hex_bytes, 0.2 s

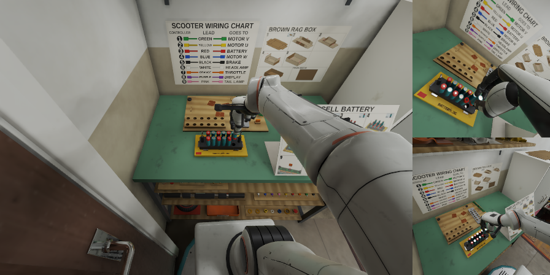R 127 488 483, 0 100 0, 2 0 100, 8, tips 22 52 176, 34 81 178, 9 82 177, -14 61 80, -31 59 73. Base. Camera 635, 0 75 66, 100 0 0

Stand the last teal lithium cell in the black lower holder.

7F47FC8FF7C97E4857FFF800800800800800800800800800800800800800800800800800800
